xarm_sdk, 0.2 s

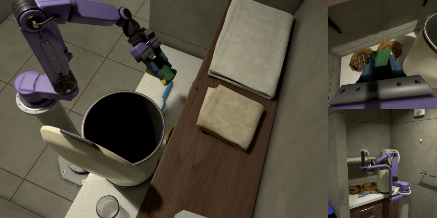R 439 199 331, 78 -20 -59, -23 -97 3, 41. Camera 580 -294 1039, -10 44 -89, 92 38 9
arm.set_servo_cartesian([438.9, 199.3, 330.8, 177.5, -53.8, -11.0])
arm.set_gripper_position(367)

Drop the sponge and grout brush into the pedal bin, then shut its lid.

arm.set_servo_cartesian([437.8, 160.8, 364.8, 177.5, -53.8, -12.5])
arm.set_gripper_position(331)
